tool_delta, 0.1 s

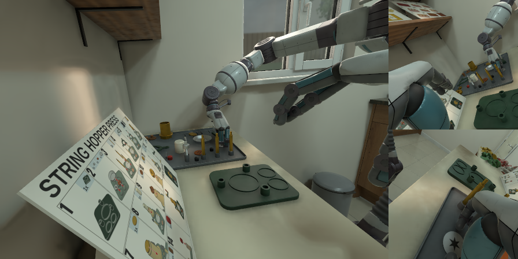R 111 334 785, 0 100 0, 14 0 -99, 29, tips 24 24 133, 24 92 135, 9 55 93. L 198 111 251, -27 90 35, 54 45 -71, 119, tips 21 14 152, 30 -130 154, 6 -130 154. Base. Camera 344, -2 30 95, 100 7 0

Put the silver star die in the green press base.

R500500505500500500500t500500500i500500500m500500501 L500500500t500500500i500500500m500500500 B500500500
